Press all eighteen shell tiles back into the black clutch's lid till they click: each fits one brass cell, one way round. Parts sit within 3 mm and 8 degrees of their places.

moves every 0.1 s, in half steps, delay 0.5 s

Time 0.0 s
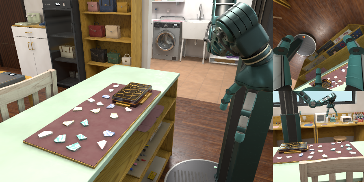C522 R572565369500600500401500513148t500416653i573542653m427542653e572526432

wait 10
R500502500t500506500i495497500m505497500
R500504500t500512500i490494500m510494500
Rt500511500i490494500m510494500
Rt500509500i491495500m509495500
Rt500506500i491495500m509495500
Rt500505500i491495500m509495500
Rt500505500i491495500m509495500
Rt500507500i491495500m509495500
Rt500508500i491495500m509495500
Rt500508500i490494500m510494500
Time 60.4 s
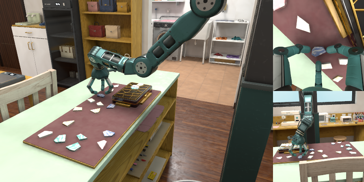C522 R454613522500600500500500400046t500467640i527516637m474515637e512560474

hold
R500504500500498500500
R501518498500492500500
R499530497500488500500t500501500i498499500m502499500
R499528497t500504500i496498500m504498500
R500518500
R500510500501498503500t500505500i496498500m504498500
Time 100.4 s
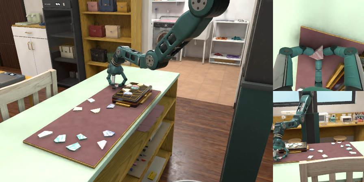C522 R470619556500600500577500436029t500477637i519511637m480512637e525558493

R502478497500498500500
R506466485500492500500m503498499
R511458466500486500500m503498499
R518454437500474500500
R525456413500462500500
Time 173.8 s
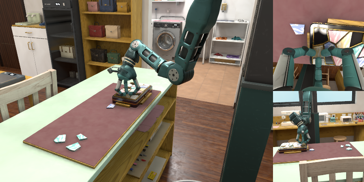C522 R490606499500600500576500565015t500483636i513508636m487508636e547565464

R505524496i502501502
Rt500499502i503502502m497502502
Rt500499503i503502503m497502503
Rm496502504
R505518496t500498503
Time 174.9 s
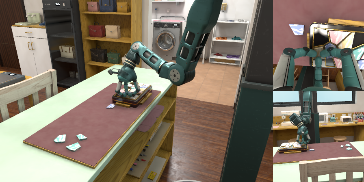C522 R490608499499600501576501565011t500485635i512507635m488507634e548565463

R474490434542418541500
R473494433543416536500
R470498434544414527500
R468500433547414520500
R466500429549416514500
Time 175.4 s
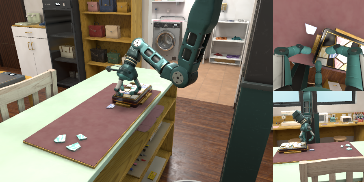C522 R486602490477596514544497590045t500469637i526515637m473515637e553567456

R466502429549416509500
R464502428550416505500
R464504428552418501500
R464504428553418500500
R463504427553420500500
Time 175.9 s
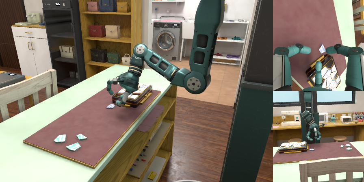C522 R476600472440578518472458586046t500468637i527516637m473516637e562568448

R463506427554420498500
R463506427555420496500
R463506427556420492500
R464508428554420488500
R463510429551420481500
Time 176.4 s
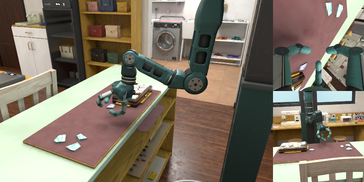C522 R466601451430571504430430514046t500468637i527516637m473516637e557568448

R462510431551420474500
R463510434547420462500
R467510439541424450500
R472510449532436449500
R476512460524446454500
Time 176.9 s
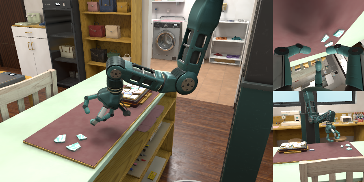C522 R456604431440580491447452430046t500468637i527516637m473516637e542565441

R480514465518452459500
R484518467513456470500
R487524472507462486500
R494524484502476497500
R499518494
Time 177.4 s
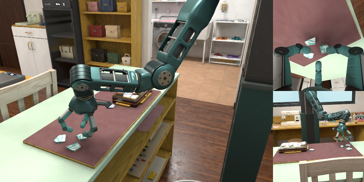C522 R448607416485599496497495400046t500468637i527516637m473516637e517552427

R500510500
R500504500
R500500500498500499500
hold
R500500500
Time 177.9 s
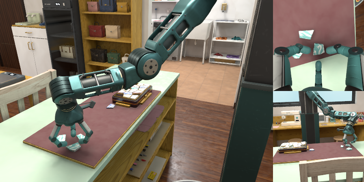C522 R445613410500600501525501403046t500468637i527516637m473516637e508543421

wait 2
R500516500
R500532500t500502500i497498500m503499500
R500530500t500504500i495497500m504497500
R500518500
R500508500t500505500i495497500m504497500
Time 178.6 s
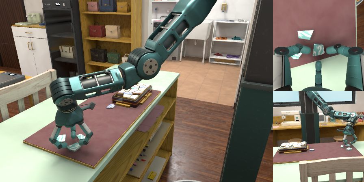C522 R445613410500600500524500403046t500468637i527516637m473516637e508543421

Rt500505500i495497500m504497500
Rm505497500
Rt500500499i498499499m502499499
Rt500501498i496498497m504498497
hold
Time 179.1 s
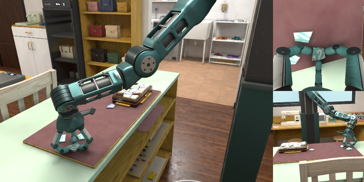C522 R446619410500600500524500403038t500472637i523513637m477514637e506540420

hold
R499490502m503499498
R501478503500504500500i497498498
R506470516501520503500
R510468531498536506500
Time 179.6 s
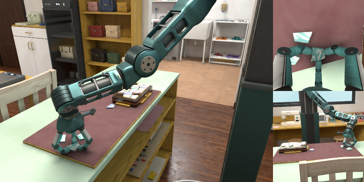C522 R446619410500600500524500403034t500473636i521512637m479512636e506540420

R515474539492546516500
R518480541485550529500
R520484542484552535500
R522484549477560545500
R527486557467568552500
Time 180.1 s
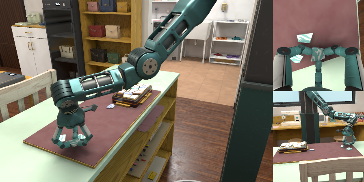C522 R447613413497600500510500401034t500473636i521512636m479512636e509544423

R530486566460576548500
R528484572455580537500
R527484574454580525500
R526486576451580515500
R526486576449580511500
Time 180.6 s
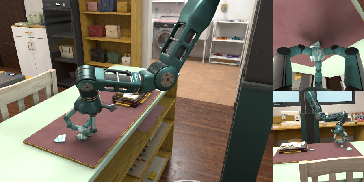C522 R451608426458590491461474412034t500473636i521512636m479512636e531561436

R528486577448580509500
R529488578447580507500
R529490578448580506500
R528490577449580504500
R525490577448580501500
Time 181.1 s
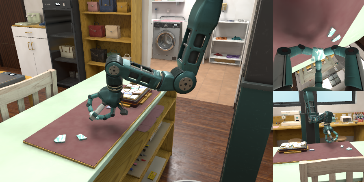C522 R459604446433574499427434480034t500473636i521512636m479512636e548567447

R525492577449582497500
R525492577450582495500
R523494576452582492500
R523494573452584485500
R521496572454584476500
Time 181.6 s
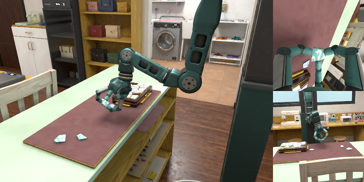C522 R467600468435575514449443565034t500473636i521512636m479512636e555567450

R519500571454582469500
R517504567458580459500
R517506564459576453500
R514512551469562464500i498497498m502498499
R511518534485544480500i498497498m502498499
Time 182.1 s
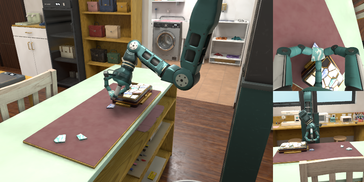C522 R474599489460589520515486598034t500473636i521512636m479512636e550566457

R509518516495524489500i498497498m502498499
R502514504i498497499m502498499
R500508500i498497499m502498499
Ri498497499m502498499
Ri497497499m502498499
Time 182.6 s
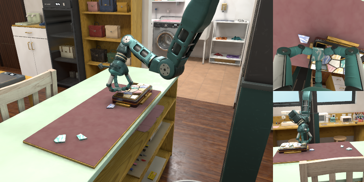C522 R479602504499600501569500572034t500473636i521512636m479512636e538561471

Ri497497498m502498499
R501500498i497497498m502498499
Ri498497498m502498499
Ri498497499m502498499
Rt500502499i498497499m502498499
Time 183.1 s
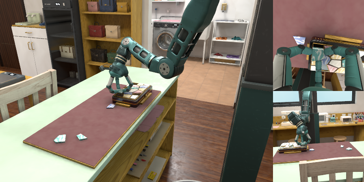C522 R480604504500600501572499570034t500473636i521512636m478512636e538561471

Ri498497499m502498499
R500506500i498497498m502498499
R500512500i498497498m502498499
R500512500i498497498m502498499
R500510500499500502500i498497499m501498499
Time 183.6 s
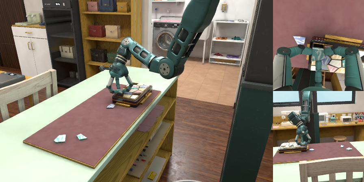C522 R480604504500600501572499570034t500473636i521512636m478512636e539561471

Rt500501500i499499500m501499500
R502504501t500499500i501500500m499500500
Ri501501500m499501500
R500500500t500498500i502501500m498501500
R500494500t500497500i502501500m498501500
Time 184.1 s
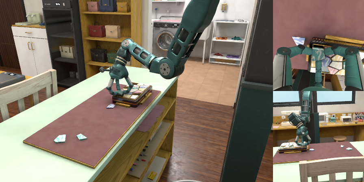C522 R480607504500600500572500570034t500473636i521512636m478512636e539561471

R500490500t500504500i498499500m501500500
R498490499t500510500i492496500m501500500
R498494496t500502499i499499499m502499499
Rt500502499i497498498m505497498
R501502498t500502500i497498500m504498500
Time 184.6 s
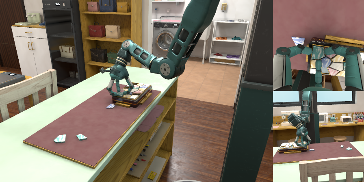C522 R480607504499600500572500570038t500471636i523513637m476514637e539561471

Rt500506501m504498501
R500502500t500503501i497498501m503498501
R500504500t500504500i497498500m504498500
Rt500504500m505497500
R500502500t500501498i497498498m503498498
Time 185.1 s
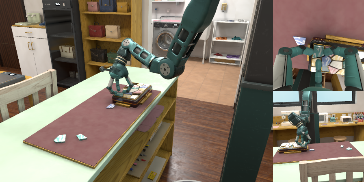C522 R480606504499600500572500570028t500477636i518511636m480511636e539561471

R500504500t500501500i499500500m501499500
R501510498t500501499i498499499m502499499
R504516498t500502500i497498499m503498499
R504520498t500499500i499500500m501500500
R505524496t500500501i501501501m499500501
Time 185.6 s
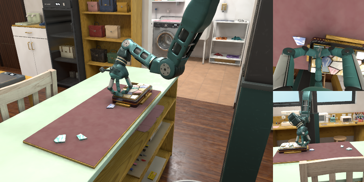C522 R480606504499600500572500570016t500484636i514508636m486508636e539561471

R505524496t500500502i503502503m498501503
R505522496498500496500t500499502i501500502m499500502
Rt500501500i499499500m501499500
hold
R505520496m501499501
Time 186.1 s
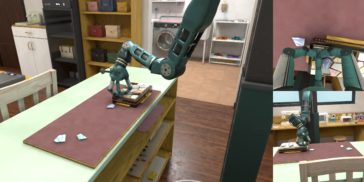C522 R480608504498600501572501570012t500484634i512507634m488507634e540561470

R503502499498500499500t500498502i502501502m498501502
R498482499500498500500t500493503i507504503m493504503
R492470487504482505500t500489504i511506503m489506503
R489468471508464510500t500491502i510506502m490506502
R488478453520444523500t500495500
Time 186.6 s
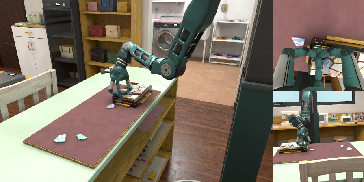C522 R480609504499600500572501570011t500485633i511506633m488507633e540561470

R486486442535430538500
R483492436541424542500
R480496433544420539500
R477500434545420530500
R475502433546418521500
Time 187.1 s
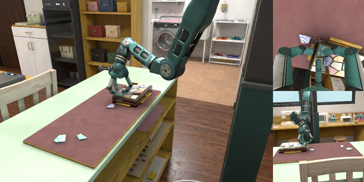C522 R478603498488599507551500586034t500475637i522513637m478513636e541563467

R473502429546418514500
R473502426548418508500
R473504426548420504500
R473504426549420499500
R471506425550420498500
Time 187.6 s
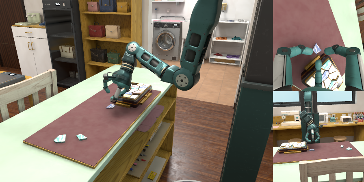C522 R471601480447582520483466593036t500474636i523513637m477513637e553567453

R470506427551422496500
R470508427552422494500
R470508427551422493500
R470510427548422489500
R470512427549422485500
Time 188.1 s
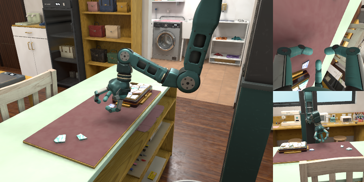C522 R463602462433574510435436540036t500474636i523513637m477513637e553567450

R471514429546422478500
R471516432543422469500
R475516447534438458500
R481514463525456449500
R483512472519466447500
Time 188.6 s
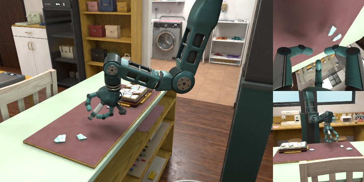C522 R454605439439579496434446447036t500474636i523513637m477513637e541565444

R487512479514476451500
R493512488509486458500
R499512494506492473500
R500512500
R502510501
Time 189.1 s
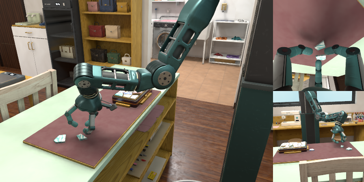C522 R449610425479598496462488408036t500474636i523513637m477513637e517553432

hold
hold
hold
hold
R502518501
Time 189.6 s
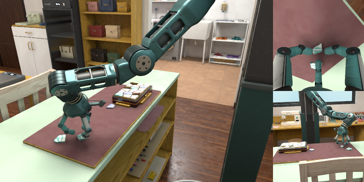C522 R448613424500600500468500405036t500474636i523513637m477513637e504542428

R503534499t500504500i497498500m503498500
R500530500t500506500i495497500m505497500
R500518500
R500510500t500504500i495497500m505497500
Ri495497500m505497500
Rt500498500i499500499m501500499
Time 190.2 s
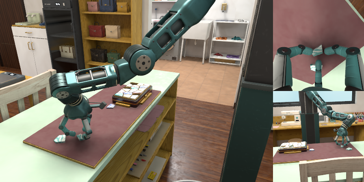C522 R449617424500600500468500405035t500475636i523513637m477513637e503541427

Rt500500498i497498497m503498497
Rt500501498
Rt500503499i497498498m504498498
R500498500i497498499m503498499
R500490500
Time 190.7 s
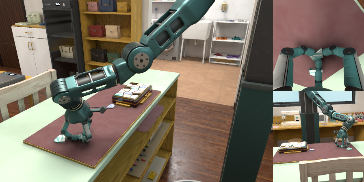C522 R449619424500600500468500405024t500479637i517510637m482510637e502539427

R501482503
R508474513499496504500m503497498
R518470527499492509500
R529470539498490511500
R542470560500484510500
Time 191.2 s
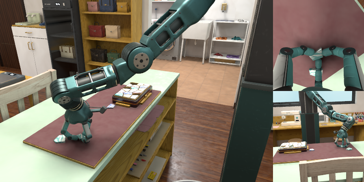C522 R449618424500600500468500405024t500479636i517510636m482510637e503540427

R553470579503480509500
R563470593503476502500
R569472602504472491500i498498499m503497498
R570474608505470486500i498498499m503497498
R570478610503468488500i498498499m503497498
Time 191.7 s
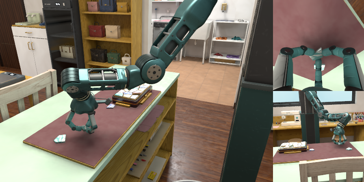C522 R454611433492600499476497403024t500479636i517510636m482510637e518554434

R571482609501468491500i498498499m503497498
R573484610501470496500i498498499m503496498
R573486610501470498500i498498499m503496498
R573488610503470499500i498498499m503496498
R571494609503470499500i499498499m503496498
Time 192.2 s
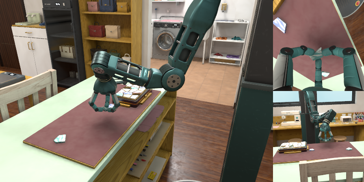C522 R473603460498600499503500400024t500479636i517510636m482510637e538564446

R572502607503468499500i499498499m503496498
R559512588503474499500i499498499m503496498
R539522560503484499500i499497499m503496498
R520524531502492501500t500503498i499497499m503496498
R506518509i499497499m503496498
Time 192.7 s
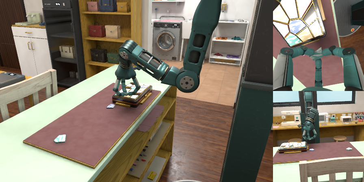C522 R491600487500600499528499404024t500479636i517510637m482510637e552567450

R500510500i499497499m503496498
R498504499501500498500i499497499m503496498
Ri499497499m503496498
Ri499497499m503496498
Ri499497499m503496498
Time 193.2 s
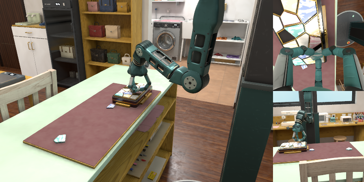C522 R503604504499600500544500410024t500479636i517510637m482510637e560568450

Rt500502498i499497498m503496497
Ri499497498m503496497
Rt500503498i499497499m503496497
Ri499497500m502496498
R501504498500504500500i499497500m502496498
R501510498500508500500t500503499i499497499m502496498
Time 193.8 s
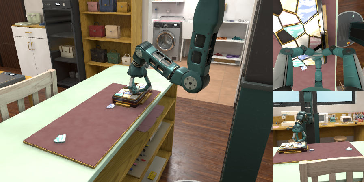C522 R503605504500600500544500410024t500479636i517510637m482510637e560568450

R501512498500506500500i499497499m502496498
R501510498i499498499m502497498
R500508500t500501499i500499499m501499499
R500506500t500500499i501500500m499500500
R500502500500502500500t500499500
